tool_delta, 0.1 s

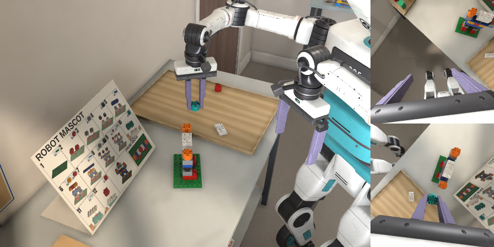R 31 796 1092, 0 100 1, -98 0 -20, 30. L 296 724 811, 0 100 0, -42 0 91, 128. Base. Camera 1001, 0 63 78, 100 0 0

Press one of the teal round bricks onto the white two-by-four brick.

R545525498499501509470 L500500500500500500500 B500500500
